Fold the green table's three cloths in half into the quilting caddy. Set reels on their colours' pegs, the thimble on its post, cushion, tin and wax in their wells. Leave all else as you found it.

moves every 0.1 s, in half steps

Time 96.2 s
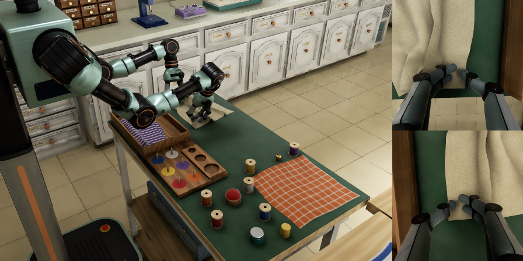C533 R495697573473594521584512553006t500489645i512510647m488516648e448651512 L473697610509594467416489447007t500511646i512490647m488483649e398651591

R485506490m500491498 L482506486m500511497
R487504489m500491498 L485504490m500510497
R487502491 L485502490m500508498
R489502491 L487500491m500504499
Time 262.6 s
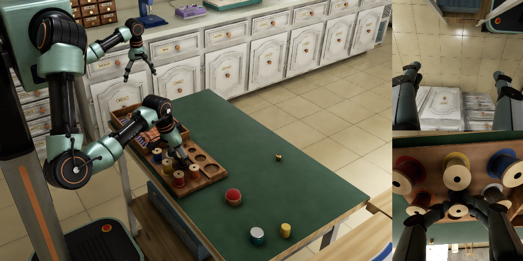C533 R483690499525595519446497584023t500479645i512517647m488522646e417642427 L429686654500600500416500446126t500575645i512426647m488426646e365647610

hold
hold
Rt500507498i500495498m500493498
Rt500502499i500498499m500498499
Rt500499500i500501500m500501500
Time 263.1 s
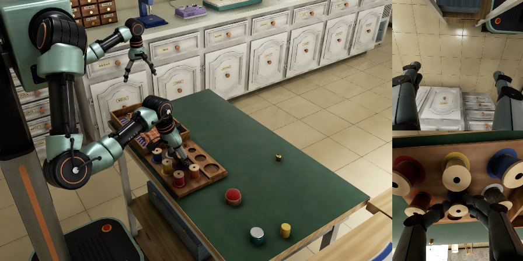C533 R483690499525595519446497584024t500479645i512517647m488522646e417642428 L429686654500600500416500446126t500575645i512426647m488426646e365647610

Rt500498500i500502500m500502500
Rt500497500i500504500m500503500
Rt500496500i500505500m500504500
Rt500496500i500508500m500505500
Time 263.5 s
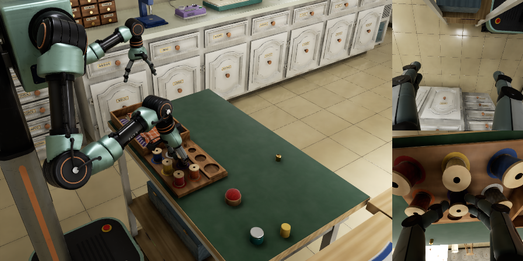C533 R483690499525595519446497584031t500475645i512521647m488525646e417642428 L429686654500600500416500446126t500575645i512426647m488426646e365647610

Rt500497500m500502500
hold
Rm500499500
hold
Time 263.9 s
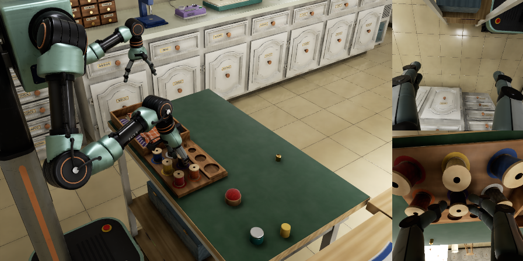C533 R483690499525595519446497584038t500472645i512527647m488528646e417642428 L429686654500600500416500446126t500575645i512426647m488426646e365647610

R498488498
R498476498
R500468498
R500464500
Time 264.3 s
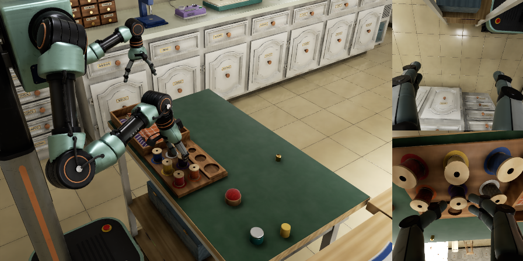C533 R483685499525595519446498584037t500472645i512527647m488527646e420640425 L429686654500600500416500446126t500575645i512426647m488426646e365647610

R498466500
R498472500
R498484498
hold
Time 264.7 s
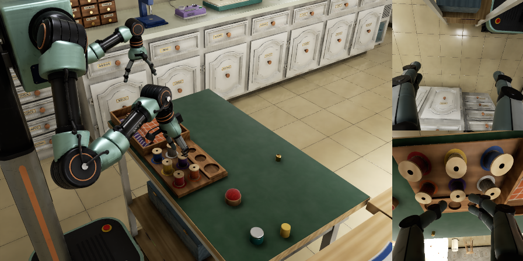C533 R483680499525595519446498584037t500472645i512527647m488527646e424637423 L429686654500600500416500446126t500575645i512426647m488426646e365647610

hold
R508496501500506502500
R518492502500514502500
R525492503502516504500
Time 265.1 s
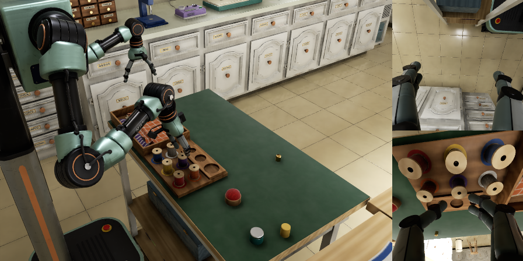C533 R486680499525595518452496588037t500472645i512527647m488527646e426639424 L429686654500600500416500446126t500575645i512426647m488426646e365647610

R527492505502518504500
R529492503502520504500
R531490504502522502500
R533490504502522502500
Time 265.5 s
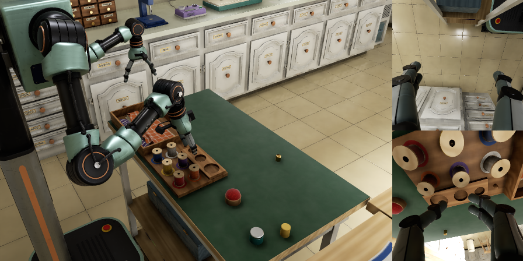C533 R493678500525596516466494594037t500472645i512527647m488527646e431641429 L429686654500600500416500446126t500575645i512426647m488426646e365647610

R535492506502524504500
R537494504503526506500
R539494506502526504500
R541494505502528504500
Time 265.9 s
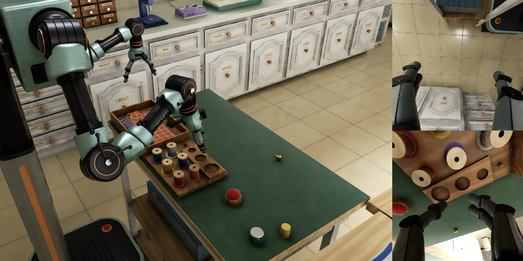C533 R502677501524596513486491599037t500472645i512527647m488527646e436644436 L429686654500600500416500446126t500575645i512426647m488426646e365647610

R543496503502528504500
R545496505502528504500
R547496505502530504500
R545496505504530504500
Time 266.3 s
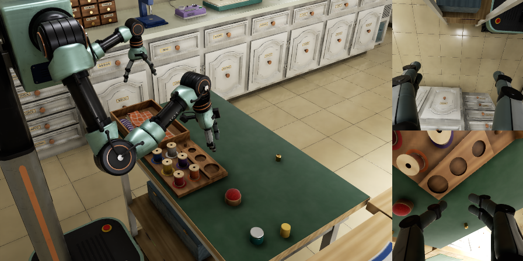C533 R512677502523597509508488599037t500472645i512527647m488527646e443646445 L429686654500600500416500446126t500575645i512426647m488426646e365647610

R545496505505532505500
R547496505503532506500
R549496506502532504500
R549496504502532504500
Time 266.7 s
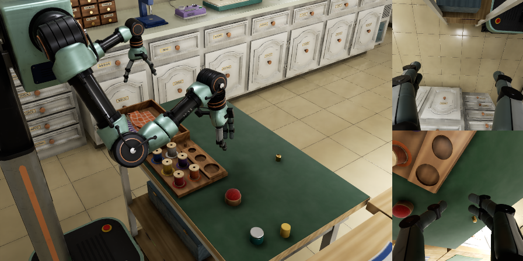C533 R523676504521598507532487594037t500472645i512527647m488527646e450645453 L429686654500600500416500446126t500575645i512426647m488426646e365647610

R549496504504532504500
R549496506504532504500
R547498505502532504500
R547498505502532504500
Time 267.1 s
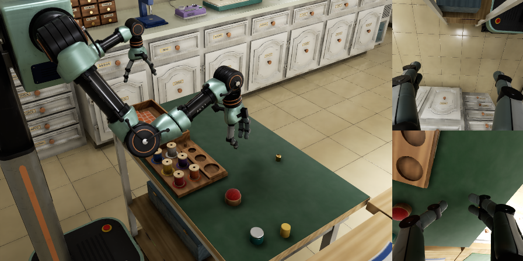C533 R534676505518598504555486582037t500472645i512527647m488527646e458643461 L429686654500600500416500446126t500575645i512426647m488426646e365647610

R549496506505532505500
R547496505504530504500
R547498505502530504500
R545498505502530504500
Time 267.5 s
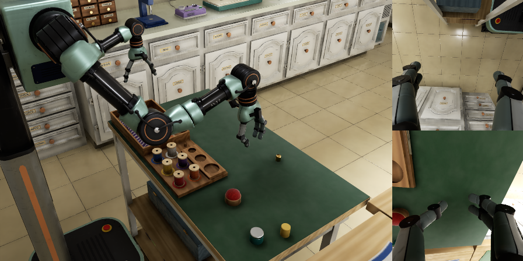C533 R545676506515599503573487567037t500472645i512527647m488527646e466638469 L429686654500600500416500446126t500575645i512426647m488426646e365647610

R543496505502528504500
R541498505504528504500
R541498505504528504500
R539498504502526502500
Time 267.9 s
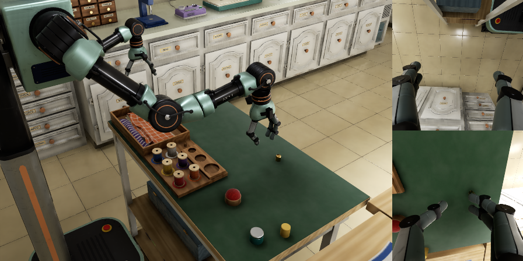C533 R555677507512599502586488549037t500472645i512527647m488527646e473632476 L429686654500600500416500446126t500575645i512426647m488426646e365647610

R539498504502524502500
R533500504502522504500
R533498504502522504500
R531498504502520502500
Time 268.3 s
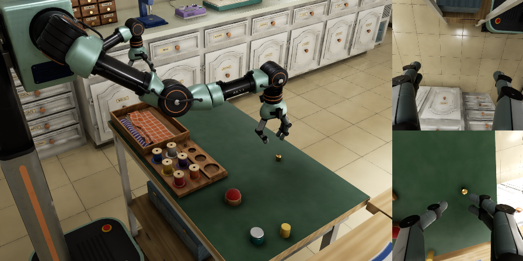C533 R562677508509600502594491534037t500472645i512527647m488527646e480623482 L429686654500600500416500446126t500575645i512426647m488426646e365647610

R529498503502520502500
R524500501502518502500
R518498502502514500500
R508496501500508500500
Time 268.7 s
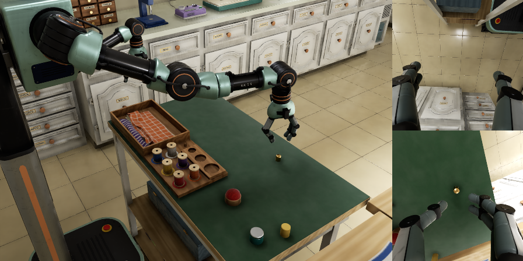C533 R568677509508600502597491522037t500472645i512527647m488527646e486612487 L429686654500600500416500446126t500575645i512426647m488426646e365647610

R500496500
hold
hold
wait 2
R494498499
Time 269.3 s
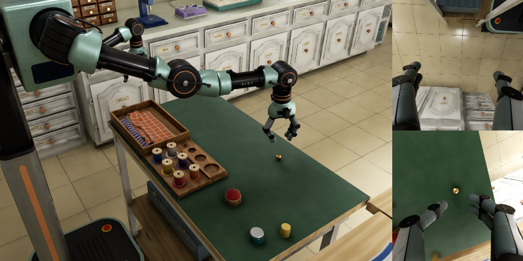C533 R568677509508600502597492522037t500472645i512527647m488527646e486610488 L429686654500600500416500446126t500575645i512426647m488426646e365647610

hold
R494496499
hold
hold
L498500500
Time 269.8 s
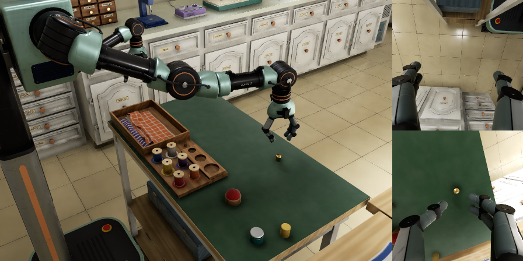C533 R568677509508600502597492522037t500472645i512527647m488527646e486611487 L429686654500600500416500446126t500575645i512426647m488426646e365647610

R496506498e502504504 L498508500e504508502
R496522498e502520504 L498522500e504524502
R496538500e502532504 L498538498e504538502
R498546500e503534506 L498548498e502542500
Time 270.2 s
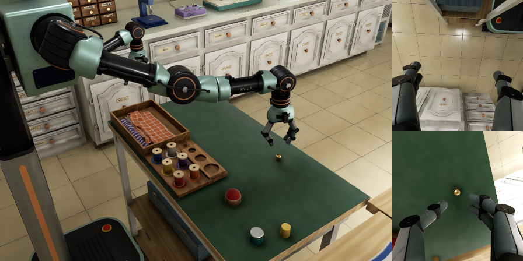C533 R568682509508600502597492522037t500472645i512527647m488527646e486616487 L429691654500600500416500446126t500575645i512426647m488426646e365651610

R498548500e503534506 L498550498e502542500
R496542498e502536504 L498542500e504540500
R496538498e502534502 L498538500e504538502
R496538496e502536502 L498540498e504540502
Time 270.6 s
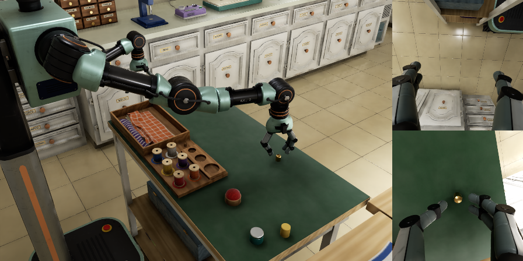C533 R568693509508600502597492522037t500472645i512527647m488527646e486625488 L429702654500600500416500446126t500575645i512426647m488426646e364661610

R496532498e502536502 L500534498e504538502
R496522498e500538500 L500522500e505536505
L498506500
hold
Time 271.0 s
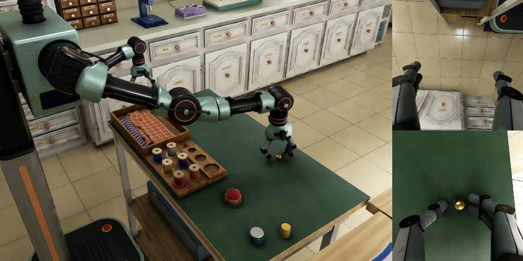C533 R568698509508600502597492522037t500472645i512527647m488527646e486633487 L429707654500600500416500446126t500575645i512426647m488426646e365668611

hold
hold
hold
R496500500t500504500i500495500m500496500
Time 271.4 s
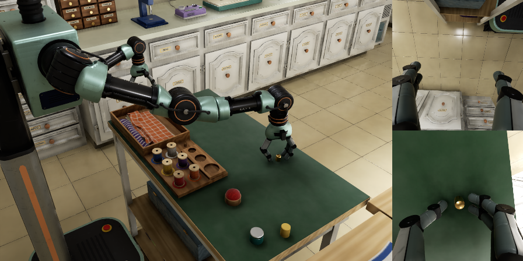C533 R568698509508600502597492522037t500472645i512527647m488527646e486632487 L429707654500600500416500446126t500575645i512426647m488426646e365668611

R496500500
R496500500t500504500i500495500m500496500
Rt500504500i500495500m500496500
Rt500504500i500495500m500496500
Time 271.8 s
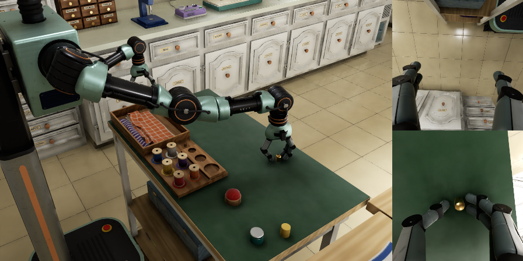C533 R568699509508600502597492522028t500477645i512522647m488523646e486632487 L429707654500600500416500446126t500575645i512426647m488426646e365668611

Rt500504500i500495500m500496500
Rt500504500i500495500m500496500
Rt500504500i500495500m500496500
Rt500504500i500495500m500496500
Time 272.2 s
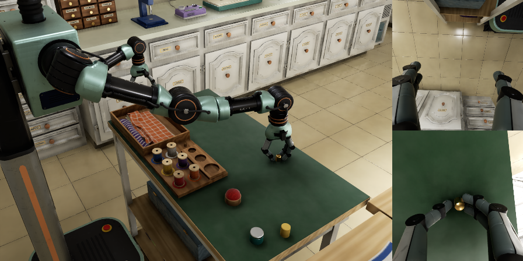C533 R568699509508600502597492522018t500482645i512516647m488518646e486632487 L429707654500600500416500446126t500575645i512426647m488426646e365668611

Rt500504500i500494499m500496500
Rt500504500i500494499m500496500
Rt500504500i500495500m500496500
Rt500499500i500501500m500496500
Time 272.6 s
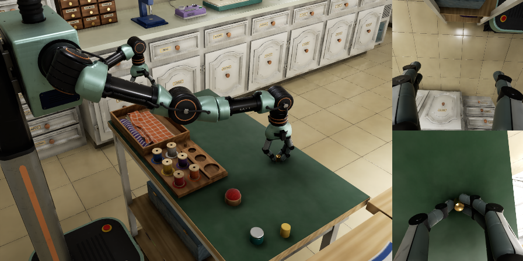C533 R568699509508600502597492522009t500486646i512511647m488514646e486632487 L429707654500600500416500446126t500575645i512426647m488426646e365668611

Rt500501500i500499500m500499500
Rt500504498i500497498m500498499
Rt500507497i500494498m500497498
Ri500495498
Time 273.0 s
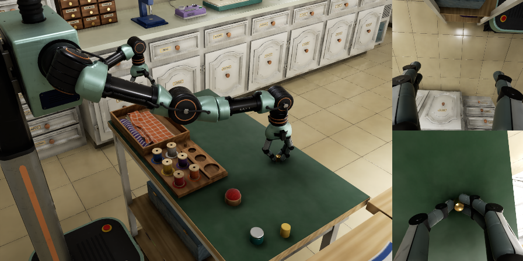C533 R568699509508600502597492522008t500486645i512510646m488513646e486632487 L429707654500600500416500446126t500575645i512426647m488426646e365668611

R496490498t500506498e502488502 L500490498e504492502
R496476498e502474502 L498478498e504478502
R496462498m500496499e502460504 L498464500e504464502
R496452498e502454502 L498454500e504456502
